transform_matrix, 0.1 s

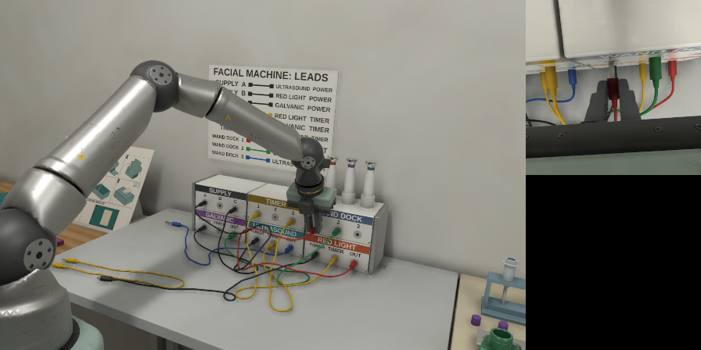R 687 -194 111, 40 3 -92, 10 -100 1, 13. Base. Camera -280 -630 509, 82 51 -25, 53 -84 4
matrix: 0.913 0.096 0.397 0.687 0.091 -0.995 0.031 -0.194 0.398 0.008 -0.917 0.111; gripper: 0.013
base: 0.000 0.000 0.000

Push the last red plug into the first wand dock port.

matrix: 0.913 0.096 0.397 0.695 0.091 -0.995 0.030 -0.194 0.398 0.009 -0.917 0.111; gripper: 0.000
